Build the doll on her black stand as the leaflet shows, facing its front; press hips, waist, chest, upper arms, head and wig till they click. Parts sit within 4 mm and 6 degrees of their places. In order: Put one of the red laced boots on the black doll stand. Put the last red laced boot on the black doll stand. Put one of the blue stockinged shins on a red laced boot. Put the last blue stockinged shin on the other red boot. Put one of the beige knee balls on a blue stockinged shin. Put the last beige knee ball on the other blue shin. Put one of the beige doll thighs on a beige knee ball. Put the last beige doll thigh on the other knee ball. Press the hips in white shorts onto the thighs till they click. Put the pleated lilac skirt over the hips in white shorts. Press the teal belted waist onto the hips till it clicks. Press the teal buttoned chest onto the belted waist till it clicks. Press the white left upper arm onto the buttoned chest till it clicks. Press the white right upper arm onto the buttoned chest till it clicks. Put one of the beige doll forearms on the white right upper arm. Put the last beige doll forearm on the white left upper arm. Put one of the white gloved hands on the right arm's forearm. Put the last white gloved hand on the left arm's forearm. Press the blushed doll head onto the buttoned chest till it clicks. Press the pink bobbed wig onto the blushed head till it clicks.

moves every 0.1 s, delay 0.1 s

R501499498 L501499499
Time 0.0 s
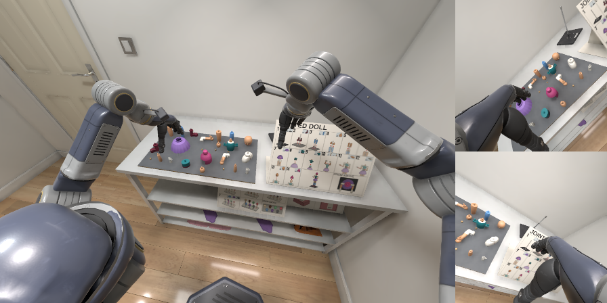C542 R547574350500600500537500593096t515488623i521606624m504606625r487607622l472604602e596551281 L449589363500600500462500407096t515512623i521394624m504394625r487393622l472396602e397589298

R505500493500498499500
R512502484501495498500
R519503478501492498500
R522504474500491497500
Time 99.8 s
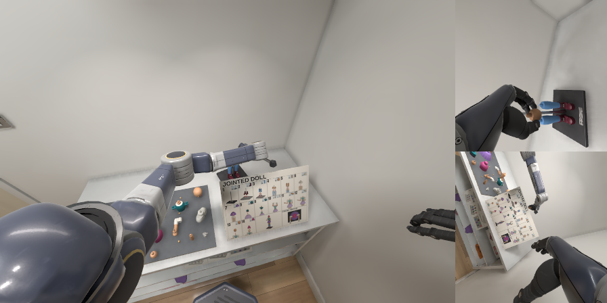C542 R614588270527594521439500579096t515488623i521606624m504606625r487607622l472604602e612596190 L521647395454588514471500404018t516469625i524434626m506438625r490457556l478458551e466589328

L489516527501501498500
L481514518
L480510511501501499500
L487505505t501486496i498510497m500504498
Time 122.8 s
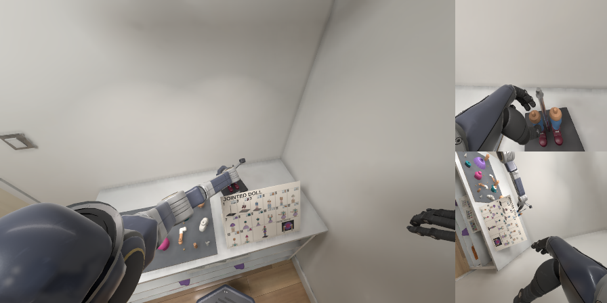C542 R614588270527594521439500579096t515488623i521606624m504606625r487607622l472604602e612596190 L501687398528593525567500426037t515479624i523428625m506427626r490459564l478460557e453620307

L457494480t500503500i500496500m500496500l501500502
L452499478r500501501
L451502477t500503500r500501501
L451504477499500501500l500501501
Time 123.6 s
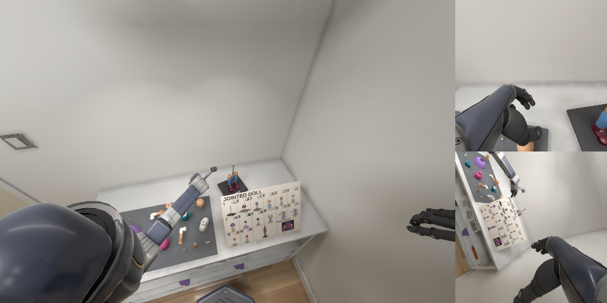C542 R614588270527594521439500579096t515488623i521606624m504606625r487607622l472604602e612596191 L461688380525594523567500426044t515482624i524424625m506423626r490460566l478461560e434632275

L452508478495500505500
L452509478495501506500
L452510478494501507500e500502483
L453510479494500507500e497500488
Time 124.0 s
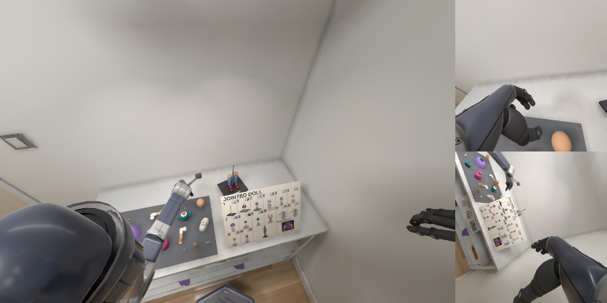C542 R614588270527594521439500579096t515488623i521606624m504606625r487607622l472604602e612596191 L440692371517597515567500425044t515482624i524424625m506423626r490460566l478461560e436634264

L455510480493500507500
L460511482493500508500
L465510484494500508500
L476508489495500506500
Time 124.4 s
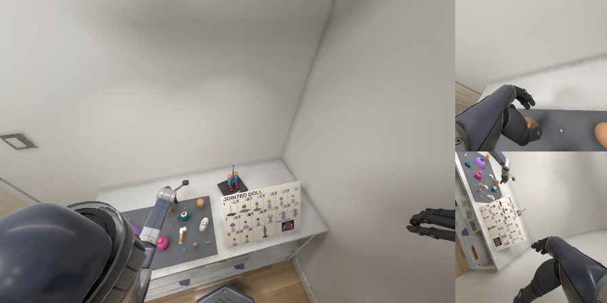C542 R614588270527594521439500579096t515488623i521606624m504606625r487607622l472604602e613596191 L421697363506600505566500425044t515482624i524424625m506423626r490460566l478461560e435634261

L485507493495500505500
L493503497
hold
L500500499
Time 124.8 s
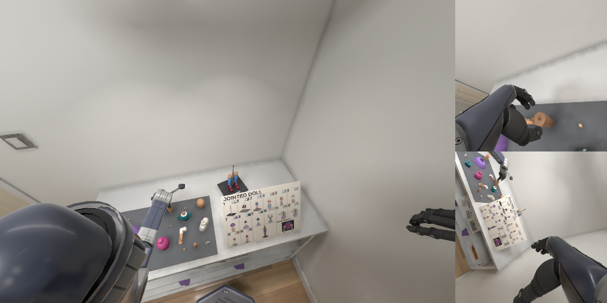C542 R614588270527594521439500579096t515488623i521606624m504606625r487607622l472604602e613596191 L415699360500600500566500425044t515482624i524424625m506423626r490460566l478461560e433633262

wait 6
L500499499
hold
L500500499
hold
L500501499
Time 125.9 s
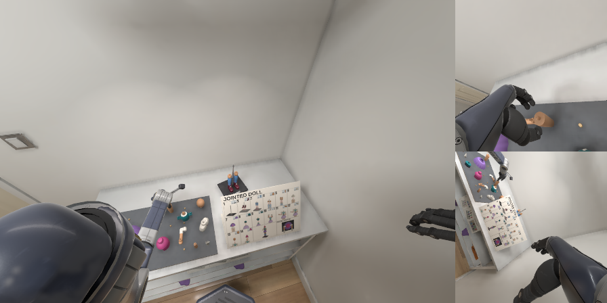C542 R614588270527594521439500579096t515488623i521606624m504606625r487607622l472604602e613596191 L415699360500600500566500425044t515482624i524424625m506423626r490460566l478461560e433633262

L500508499
L499515500
L499517500
L499516499
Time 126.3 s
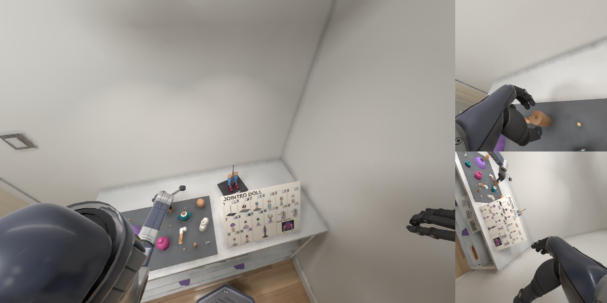C542 R614588270527594521439500579096t515488623i521606624m504606625r487607622l472604602e613596191 L415705360500600500566500425044t515482624i524424625m506423626r490460566l478461560e433633264

L499512499
L499507499
hold
hold
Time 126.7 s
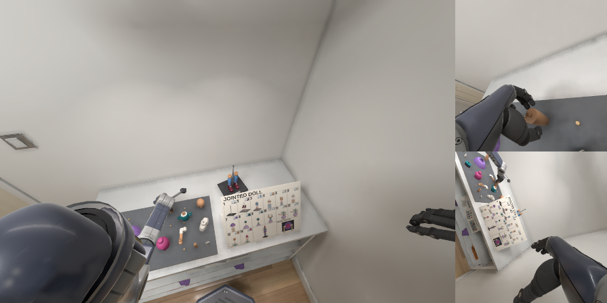C542 R614588270527594521439500579096t515488623i521606624m504606625r487607622l472604602e613596191 L415709360500600500566500425044t515482624i524424625m506423626r490460566l478461560e433633265

Lt500496500i500504500m500505500
Lt500495500i500505500m500506500
Lt500495500
Lt500496500i500505500m500506500
Lt500496500i500505500m500506500
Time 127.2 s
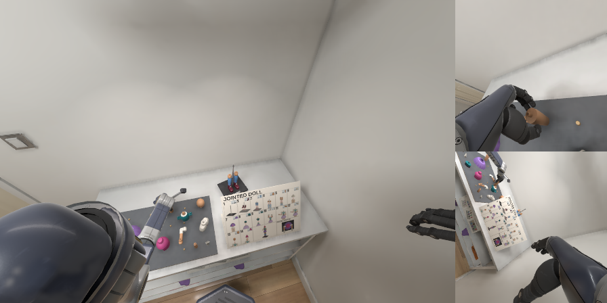C542 R614588270527594521439500579096t515488623i521606624m504606625r487607622l472604602e613596191 L415708360500600500566500425034t515478624i523428625m506429626r490460566l478461560e433633265

Lt500496500m500506500
Lt500496500i500505500m500506500
Lt500501500i500505500m500501499
Lt500499500i501500500m500502499
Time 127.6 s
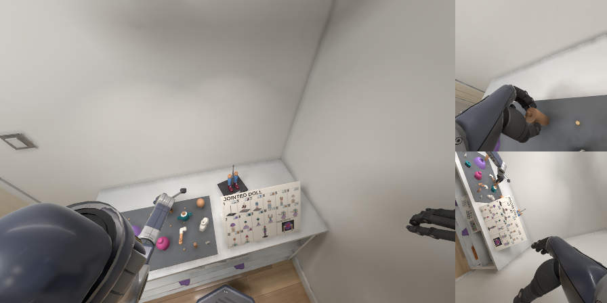C542 R614588270527594521439500579096t515488623i521606624m504606625r487607622l472604602e613596191 L415708360500600500566500425026t515476625i524434625m506435626r490460566l478461560e433633265

Lt501491498i500501499m500504498r500500499l501500499
Lt501484496i499503499m500507498r500500497l501500497
Lt501483495i499506498m500508497
Lt501484496i499507498r500500497l501500497
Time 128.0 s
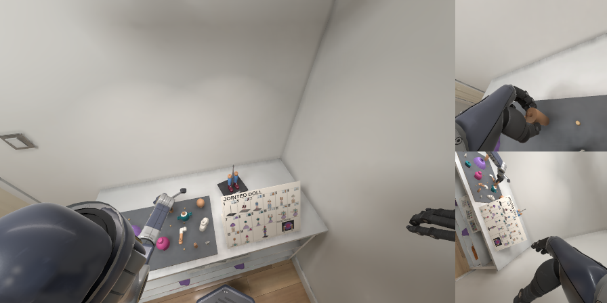C542 R614588270527594521439500579096t515488623i521606624m504606625r487607622l472604602e613596191 L415708360500600500566500425025t515474624i524433625m506435626r490460564l479461558e433633265

L500494499i499508498m500509497r500500497l501499497e497499499
L500488499
L499483500r500500497l500500498
L500482499t501484496m500509497r500499497l500500498
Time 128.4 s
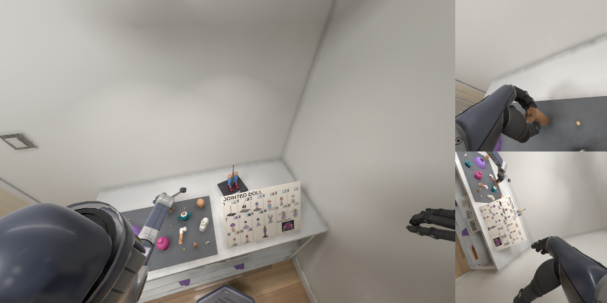C542 R614588270527594521439500579096t515488623i521606624m504606625r487607622l472604602e613596191 L415705360500600500566500425024t515474624i524434625m506435626r490460561l479460555e433633263

L500488499t501483496l500500498
Li499508498r500499497l500499498
hold
hold
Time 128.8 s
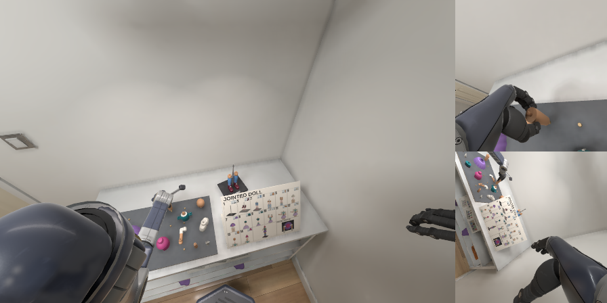C542 R614588270527594521439500579096t515488623i521606624m504606625r487607622l472604602e612596191 L415701360500600500566500425024t515474624i524434625m506435626r490459557l479460552e433633262

L499499500t501483495m499510496r500499499l500499499e491498501
Le479493503
Le470488505
Lr499499499l500499500e467484507
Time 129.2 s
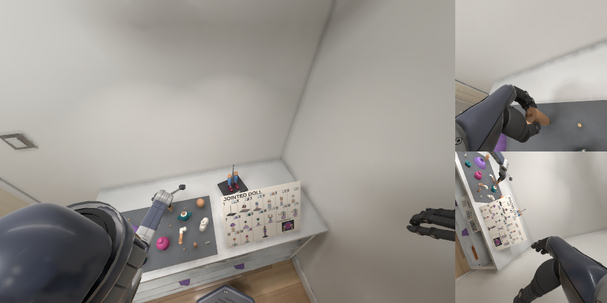C542 R614588270527594521439500579096t515488623i521606624m504606625r487607622l472604602e612596191 L415701360500600500566500425024t515474624i524434625m506435626r490458556l478459551e425630264

Le466482510
Le467480514
Le469477517
L500499499e471475520
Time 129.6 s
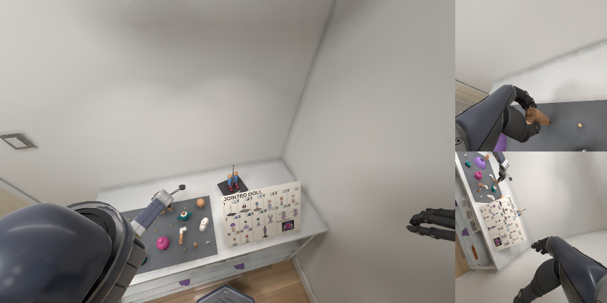C542 R614588270527594521439500579096t515488623i521606624m504606625r487607622l472604602e613596191 L415701360500600500566500425024t515474624i524434625m506435626r489458556l478458551e411621269

Le474474522
Le478473525
Le482472527
Le486471529
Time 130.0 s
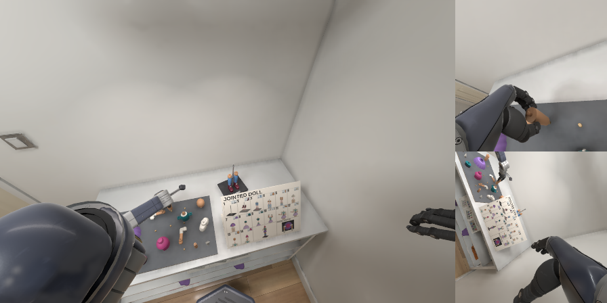C542 R614588270527594521439500579096t515488623i521606624m504606625r487607622l472604602e613596191 L415701360500600500566500425024t515474624i524434625m506435626r489458556l478458551e401609280

Le490473529
Le495483519
hold
hold
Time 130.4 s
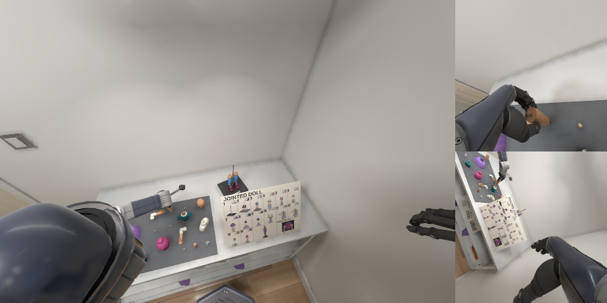C542 R614588270527594521439500579096t515488623i521606624m504606625r487607622l472604602e613596190 L415701360500600500566500425024t515474624i524434625m506435626r489458556l478458551e399602287

L508492502
L518485506
L528481511
L535479513e509497521
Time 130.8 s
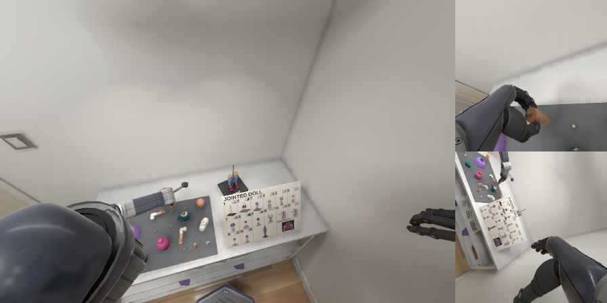C542 R614588270527594521439500579096t515488623i521606624m504606625r487607622l472604602e613596191 L423696363500600500566500425024t515474624i524434625m506435626r489458556l478458551e400601290

L539477515e512496525
L541477516e516498525
L541477516500501500500e518498525
L541478516500503500500e519497526
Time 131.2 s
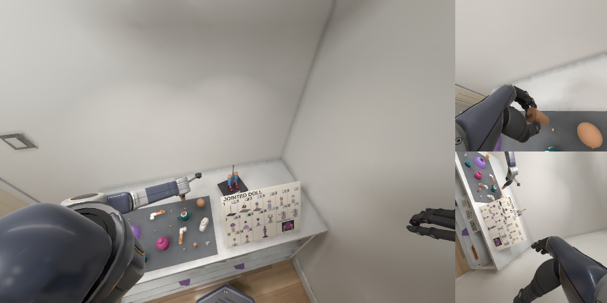C542 R614589270527594521439500579096t515488623i521606624m504606625r487607622l472604602e612596190 L440686370500600500566500425024t515474624i524434625m506435626r489458556l478458551e406600301

L542478517500505500500e520496526
L542479517500507500500e521495525
L542480517500509500500e522493524
L542481518500509500500e524492523
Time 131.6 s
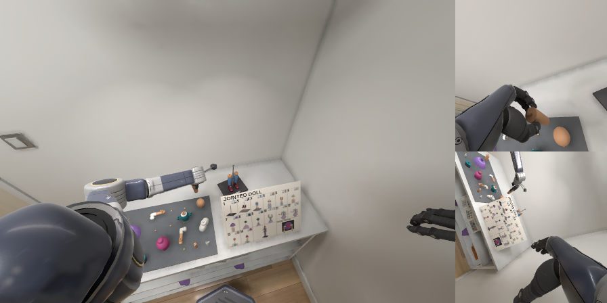C542 R614588270527594521439500579096t515488623i521606624m504606625r487607622l472604602e613596190 L459677377500600500558500418024t515474624i524434625m506435626r489458556l478458551e415597312

L542481518501509500500e525492522
L542482518501510500500e526491521
L543484519500511499500e528491520
L543485520500512499500e529491518
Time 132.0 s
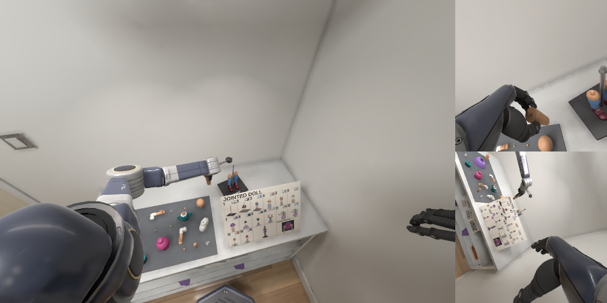C542 R614588270527594521439500579096t515488623i521606624m504606625r487607622l472604602e612596190 L479669386500600500545500411024t515474624i524434625m506435626r489458556l478458551e427593321

L542488520501512500500e531492516
L541491520501511500500e533493514
L536495519500510500500
L529498517500509500500
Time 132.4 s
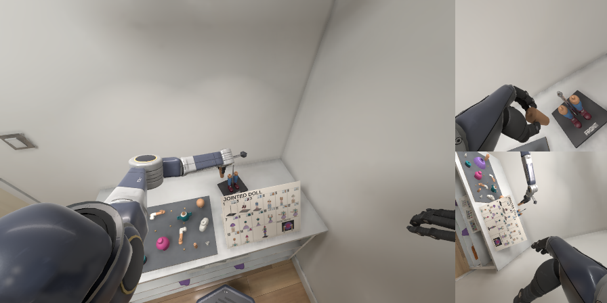C542 R614588270527594521439500579096t515488623i521606624m504606625r487607622l472604602e612596190 L497665395499600500529500404024t515474624i524434625m506435626r489458556l478458551e441590327

L521501513501507499500
L514503509501505499500i498509498m501509497r500499500
L507503504
hold
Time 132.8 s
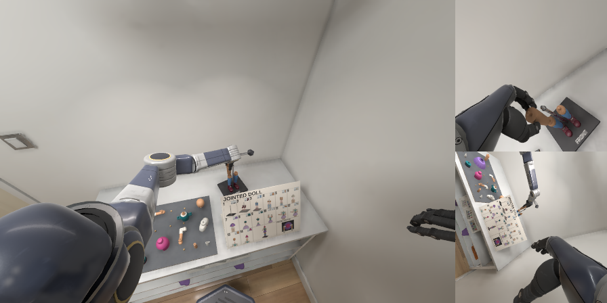C542 R614588270527594521439500579096t515488623i521606624m504606625r487607622l472604602e612596190 L504667399500600500521500402024t515474624i524434625m507435626r490457556l478458551e449591328

hold
hold
hold
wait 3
L498499499
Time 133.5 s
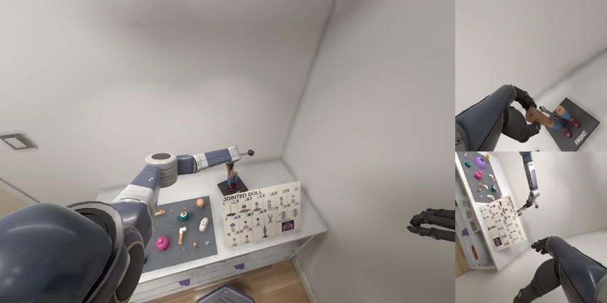C542 R614588270527594521439500579096t515488623i521606624m504606625r487607622l472604602e612596190 L504667399500600500521500402024t515474624i524434625m507435626r490457556l478458551e449591328

hold
hold
hold
L499501500500501500500
L499504500501501499500
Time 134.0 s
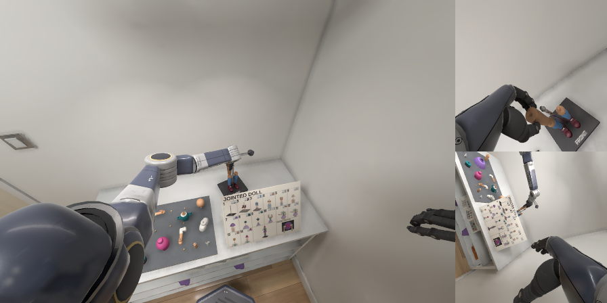C542 R614588270527594521439500579096t515488623i521606624m504606625r487607622l472604602e612596190 L504667399500600500521500402024t515474624i524434625m507435626r490457556l478458551e449591328

L499507499
L498508499
L499507499500500500500
L499507499
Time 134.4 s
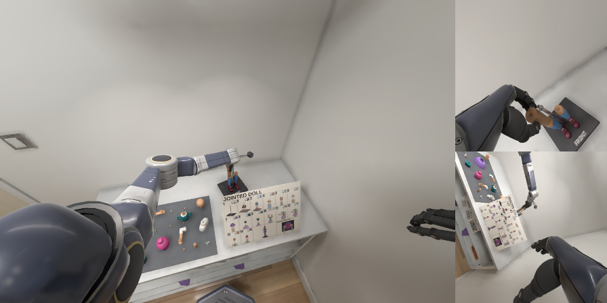C542 R614588270527594521439500579096t515488623i521606624m504606625r487607622l472604602e612596190 L504671399501600501520501402024t515474624i524434625m507435626r490457556l478458551e449593327

hold
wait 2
Lt501487497i499507498m499507498
Lt500496499i500502499m500502499
Lt500501500i500499500m500499500
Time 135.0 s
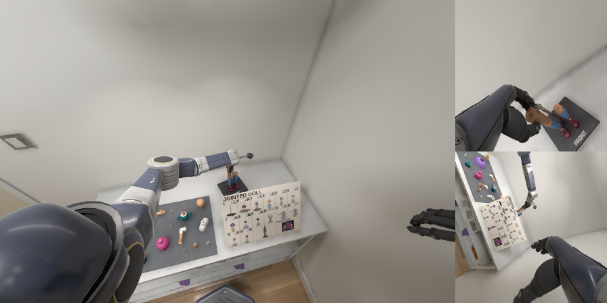C542 R614588270527594521439500579096t515488623i521606624m504606625r487607622l472604602e612596190 L504672399501600501520501402024t515474624i524434625m506435626r490457556l478458551e450593327

Lt500502500i500498500m501498500
Lt500503500i500497500m500497500
Lt500504500i500496500m500496500
Lt500507500i500493500m500491500r500502503l501502503
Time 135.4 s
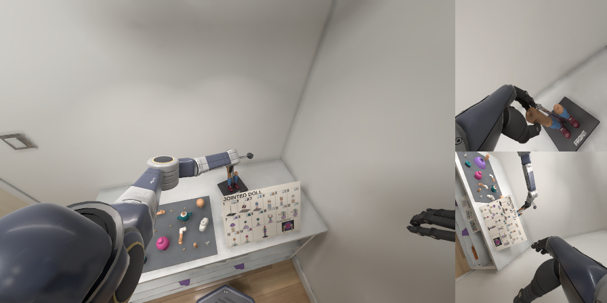C542 R614588270527594521439500579096t515488623i521606624m504606625r487607622l472604602e612596190 L504672399501600501520501402030t515477624i524431625m507432626r490457556l478458551e450593327

Lt500504500m500493499r500501503l500501503
Lr500502507l500501504
Lr500500504l500501502
L499498499r500500504l501502504
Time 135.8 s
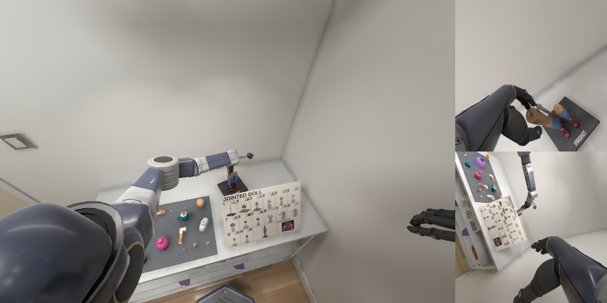C542 R614588270527594521439500579096t515488623i521606624m504606625r487607622l472604602e612596190 L504672399501600501520501402042t515482624i524425625m507425625r490459561l478459555e450593327

L499490499m499500500r500500502e499493503
L499480499r500500502l501501503
L498470499r500500502
L498463499
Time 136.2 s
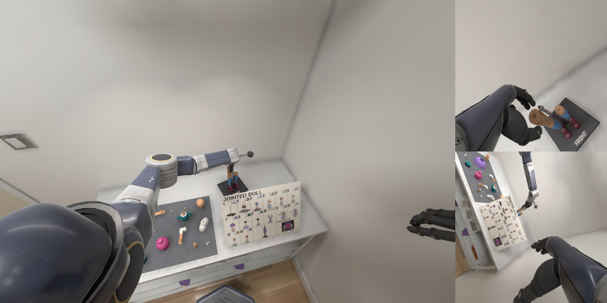C542 R614589270527594521439500579096t515488623i521606624m504606625r487607622l472604602e612596190 L504666399500600501520501402042t515482624i524425625m506425625r490459565l479461558e447590328

L499459499r500501501l500499501e491481506
L499460499e493480506
L499464499e494483504
L500470499e497487503
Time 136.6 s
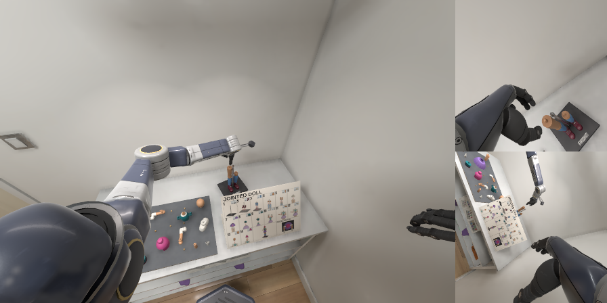C542 R614588270527594521439500579096t515488623i521606624m504606625r487607622l472604602e612596190 L504649399501600501520501402042t515482624i524425625m506425625r490460566l478461559e443581331

L499477500e499489503
L499483500
L499491499
hold
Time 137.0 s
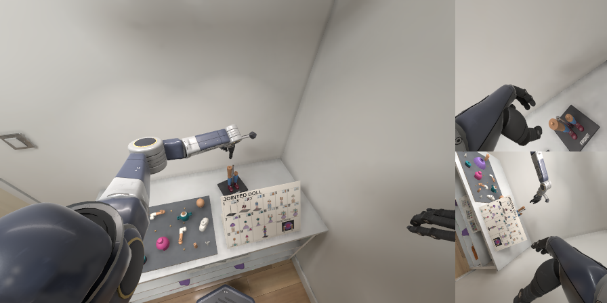C542 R614588270527594521439500579096t515488623i521606624m504606625r487607622l472604602e612596190 L504639399501600501520501402042t515482624i524425625m506425625r490460566l478461560e442578331

hold
hold
R499502499 L499502499
R499508499e500508501 L499508499e502509500
R499516499e500516501 L499516499e502517500
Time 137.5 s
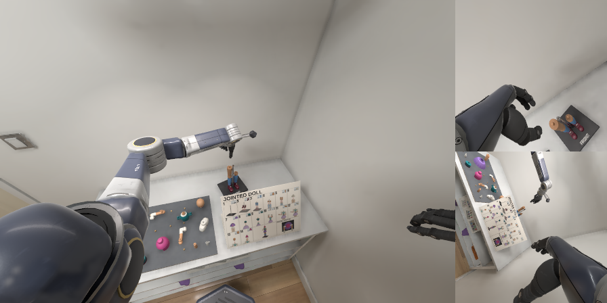C542 R614589270527594521439500579096t515488623i521606624m504606625r487607622l472604602e612597190 L504640399501600501520501402042t515482624i524425625m506425625r490460566l478461560e442579331

R499522499e499522501 L499522499e502522500
R499523499e499523501 L499523500e502522500
R499521499e500521501 L499521500e502521500
R498518499e502518501 L499517499e501519500
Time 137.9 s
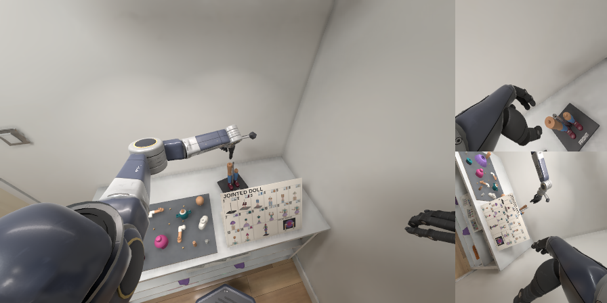C542 R614590270527594521439500579096t515488623i521606624m504606625r487607622l472604602e611599190 L504641399500600501520501402042t515482624i524425625m506425625r490460566l478461560e442580331

R498511499e505512502 L499511499e501515501
R499503499
L499499499
hold
